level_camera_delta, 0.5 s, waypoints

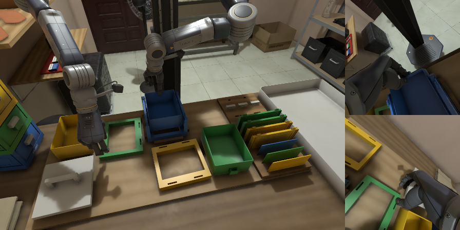R -247 521 394, -4 98 20, 17 20 -96, 34, tips 15 22 125, 24 71 125, 6 71 126, -10 40 66, -21 39 59. L -73 523 677, 5 95 -29, 27 -30 -92, 1, tips 15 -37 125, 25 -52 126, 7 -53 125, -10 -43 55, -22 -42 50. Base. Camera 627, -2 70 71, 100 2 0

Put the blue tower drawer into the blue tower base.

R500500500500500500499t500500500i500500500m500500500r500500500l500500500 L500500500500500500517t500506500i499488500m500491500r500503505l500502505 B500500500
